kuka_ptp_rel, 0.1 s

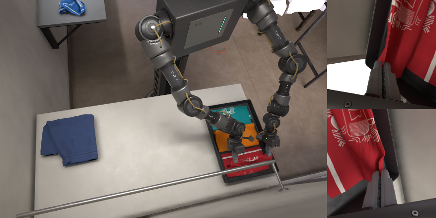R joints 53 -8 -88 43 -12 -61 17, 682 3 899, 71 -18 -68, 66 -16 73, 2. L joints 67 22 -116 59 -5 -21 18, 732 203 899, 71 -18 -68, -66 17 -73, 2. Torso joints 919. Base. Camera 670 -529 2089, -34 23 -91, 43 90 7

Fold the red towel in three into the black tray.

R: PTP_REL {A1 -0.26, A2 -0.04, A3 -0.34, A4 0.07, A5 0.30, A6 -0.10, A7 0.11}
R: GRIP(0.0)
L: PTP_REL {A1 -0.30, A2 0.17, A3 -0.08, A4 0.26, A5 0.41, A6 -0.24, A7 -0.17}
L: GRIP(0.4)
